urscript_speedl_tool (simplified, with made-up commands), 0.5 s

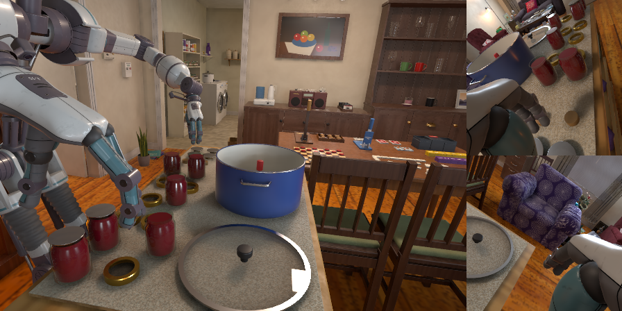R -191 177 317, 0 100 0, 99 0 -15, 119, tips 21 -14 152, 34 130 154, 9 130 155. L -174 340 1258, -1 100 -1, -39 0 92, 61, tips 21 -17 154, 33 -98 155, 9 -99 154. Base. Camera 442, 1 32 95, 100 -4 0

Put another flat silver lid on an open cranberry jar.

right: speedl(in_tool([0.000, 0.000, 0.000, 0.00, 0.00, 0.00]), a=5)
right: rq_move(0)
right: set_thumb([0.000, 0.000, 0.000])
right: set_index([0.000, 0.000, 0.000])
right: set_middle([0.000, 0.000, 0.000])
left: speedl(in_tool([-0.005, 0.000, 0.093, 0.00, 0.00, 0.00]), a=5)
left: rq_move(125)
left: set_thumb([0.000, 0.000, 0.000])
left: set_index([0.000, 0.000, 0.000])
left: set_middle([0.000, 0.000, 0.000])
set_base([0.000, 0.000, 0.000])
